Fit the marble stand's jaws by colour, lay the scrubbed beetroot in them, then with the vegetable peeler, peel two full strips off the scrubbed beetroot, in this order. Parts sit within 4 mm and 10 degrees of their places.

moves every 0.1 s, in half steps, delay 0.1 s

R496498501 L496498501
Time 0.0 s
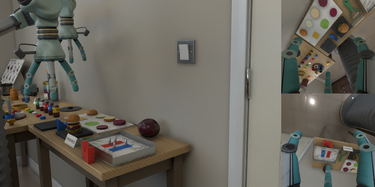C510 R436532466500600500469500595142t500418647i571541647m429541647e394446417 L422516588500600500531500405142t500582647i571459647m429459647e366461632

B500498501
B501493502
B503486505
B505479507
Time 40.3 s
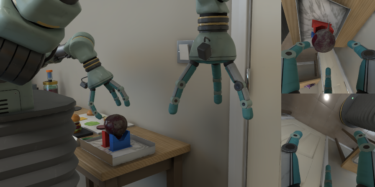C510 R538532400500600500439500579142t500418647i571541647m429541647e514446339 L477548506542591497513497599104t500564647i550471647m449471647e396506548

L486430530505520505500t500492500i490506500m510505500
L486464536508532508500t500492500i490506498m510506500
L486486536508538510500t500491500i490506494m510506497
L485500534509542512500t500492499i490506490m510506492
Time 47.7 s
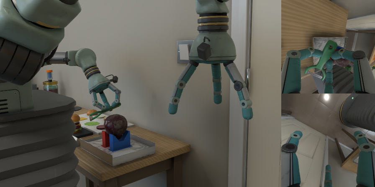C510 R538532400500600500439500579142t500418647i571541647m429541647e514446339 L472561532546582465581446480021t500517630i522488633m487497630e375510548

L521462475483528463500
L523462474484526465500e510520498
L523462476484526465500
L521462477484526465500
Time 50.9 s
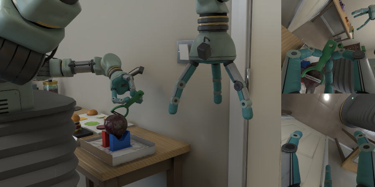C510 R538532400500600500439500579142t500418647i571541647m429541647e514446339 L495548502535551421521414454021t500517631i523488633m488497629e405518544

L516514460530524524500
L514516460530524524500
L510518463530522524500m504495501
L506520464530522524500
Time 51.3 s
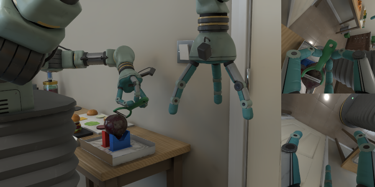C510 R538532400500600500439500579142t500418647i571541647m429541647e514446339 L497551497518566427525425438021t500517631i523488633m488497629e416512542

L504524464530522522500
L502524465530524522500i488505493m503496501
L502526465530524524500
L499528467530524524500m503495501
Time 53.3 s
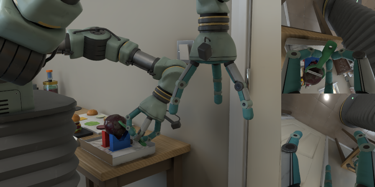C510 R538532400500600500439500579142t500418647i571541647m429541647e514446339 L496573476446584501496499400021t500517630i522487632m487496631e465498495

L520448514480482476500
L517442519477480470500i488506493m506500496
L511442522476480466500m506499497
L502442526476480464500i489506494
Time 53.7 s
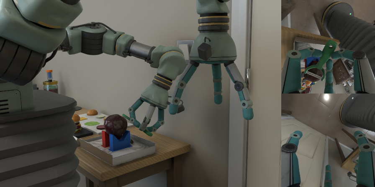C510 R538532400500600500439500579142t500418647i571541647m429541647e514446339 L501564478460590486506487401021t500517630i522487633m488497630e457493508

L496446530476480464500t500498499m505499498
L491448531476480464500
L489450531476482464500m505498498
L485452532474482465500
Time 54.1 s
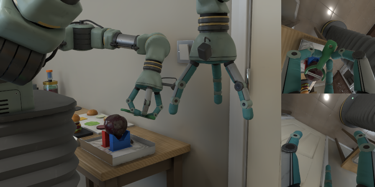C510 R538532400500600500439500579142t500418647i571541647m429541647e514446339 L501557481479593471512473404021t500517630i522487633m487497630e447492521

L481454533474484465500
L475456534474484465500
L473458535474484465500
L471460535474486465500
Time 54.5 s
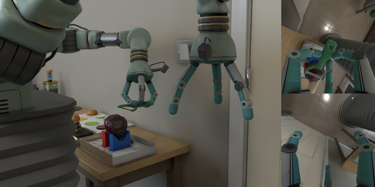C510 R538532400500600500439500579142t500418647i571541647m429541647e514446339 L499548487505589455514454412021t500517630i522487633m487497630e427496537

L469464534474486465500
L463468535474488465500
L459472536471488463500
L455476539471490463500
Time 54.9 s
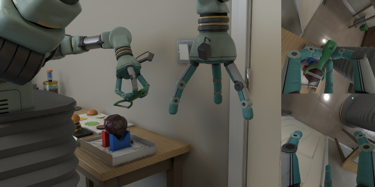C510 R538532400500600500439500579142t500418647i571541647m429541647e514446339 L496542492524579444510441420021t500517630i522487633m487497630e414502543

L455478539473490463500
L455480537473490463500
L455484537473490463500
L449494538473492463500
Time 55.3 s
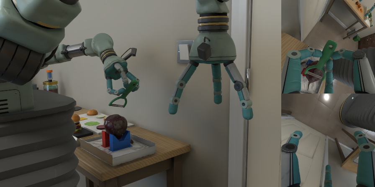C510 R538532400500600500439500579142t500418647i571541647m429541647e514446339 L489538499543562434501427432021t500517630i522487633m487497630e394511547

L443506539475494463500
L439518540479496462500
L439526538482496463500m505497499
L447524530485496469500
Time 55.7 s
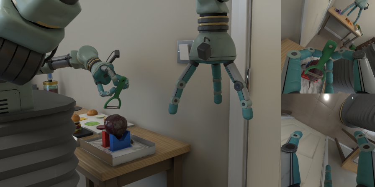C510 R538532400500600500439500579142t500418647i571541647m429541647e514446339 L481538505557540429486419443021t500517630i522487633m487497630e377521546

L460518521488498476500
L478508511493500485500
hold
hold
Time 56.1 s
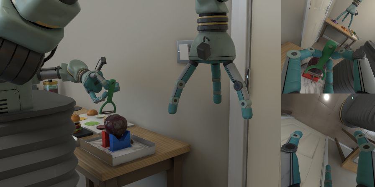C510 R538532400500600500439500579142t500418647i571541647m429541647e514446339 L473541510564525427474418449021t500517630i522487633m487496630e366527544

L500498498
hold
L499500496
L505508487
L511516477502500500500
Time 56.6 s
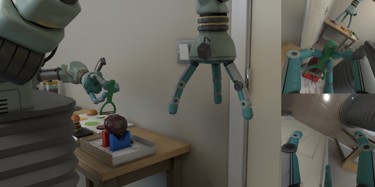C510 R538532400500600500439500579142t500418647i571541647m429541647e514446339 L473542510564524427473418450021t500517630i522487633m487496630e366527543

L516522470e518510500
L516522472502500502500
L515516476505500503500
L514506479507500505500
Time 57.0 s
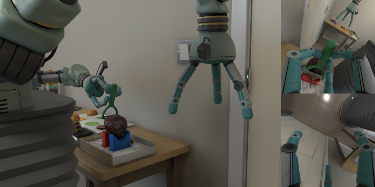C510 R538532400500600500439500579142t500418647i571541647m429541647e514446339 L476546506564525427474418449021t500517631i522487633m487497630e369529543

L515494476510500506500t500498498m504496500
L519486473512500510500
L522482469515500511500m503496501
L523482466517502513500
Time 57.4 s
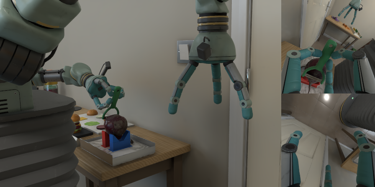C510 R538532400500600500439500579142t500418647i571541647m429541647e514446339 L478546503563531428476420445021t500517631i522488633m488497629e371527544

L525490464522502518500
L524498462530502522500
L526506461534502525500
L524510462535502527500
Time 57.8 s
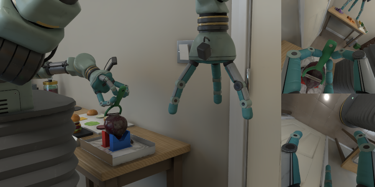C510 R538532400500600500439500579142t500418647i571541647m429541647e514446339 L483545497557549434484427433021t500517631i522488633m488497629e382519547

L525514464535502527500
L523516464535502527500
L521520467537502527500t500497497i489506493m502495502
L519522467537502527500
